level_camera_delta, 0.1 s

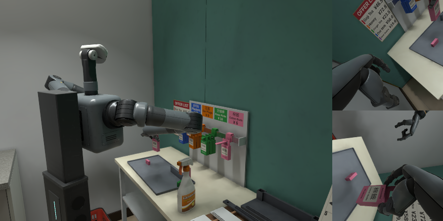R -83 453 1438, 43 82 39, -56 -10 82, 31, tips 16 13 124, 26 76 125, 6 45 64, -13 42 57. L -376 425 1691, -3 100 8, -95 0 -32, 43, tips 16 -6 124, 27 -87 125, 6 -44 75, -13 -40 66. Base. Camera 667, 0 18 98, 100 2 0

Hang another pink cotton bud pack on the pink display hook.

R545495453499503499484t502512499i499490499m500500500r500499500 L500500500500500500501t500500500i500500500m500500500r500500500 B500500500
